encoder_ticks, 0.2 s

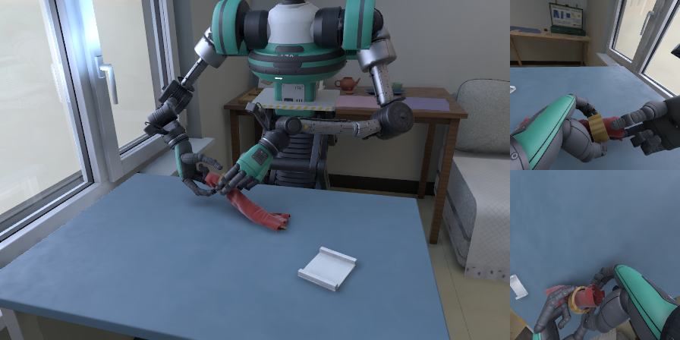R joints 16 42 -22 105 73 -71 107, 455 -123 72, 4 96 -27, 21 -27 -94, 56, tips 15 11 124, 24 82 125, 6 82 126, -10 40 66, -21 39 60. L joints 28 24 -53 106 16 -47 78, 467 -85 67, 1 -68 -73, -100 -3 1, 46, tips 15 -16 124, 23 -77 125, 7 -77 125, -10 -42 56, -22 -42 51. Torso joints 264. Base. Camera 1291 264 478, -88 -29 -39, -30 95 -3
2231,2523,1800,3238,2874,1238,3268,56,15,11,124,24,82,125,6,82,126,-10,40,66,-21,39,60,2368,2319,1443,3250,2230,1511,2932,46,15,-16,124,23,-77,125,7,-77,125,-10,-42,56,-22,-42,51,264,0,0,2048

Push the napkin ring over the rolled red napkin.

2230,2524,1801,3239,2875,1238,3269,48,15,15,124,24,77,125,6,76,126,-10,40,65,-21,39,60,2368,2319,1443,3249,2230,1511,2932,32,16,-30,122,23,-69,124,6,-70,124,-10,-42,57,-21,-42,51,264,0,0,2048
